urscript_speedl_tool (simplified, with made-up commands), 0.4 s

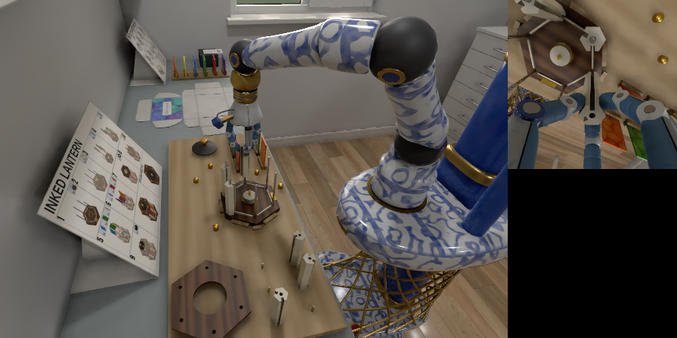R -12 466 654, 0 100 0, -23 0 97, 18, tips 0 -17 146, 14 8 146, -15 9 145. Base. Camera 639, 2 64 77, 100 -3 0

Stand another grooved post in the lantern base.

speedl(in_tool([0.000, 0.000, 0.081, 0.01, -0.01, 0.00]), a=5)
rq_move(250)
set_thumb([0.000, 0.000, 0.000])
set_index([0.000, 0.000, 0.000])
set_middle([0.000, 0.000, 0.000])
set_base([0.000, 0.000, 0.000])
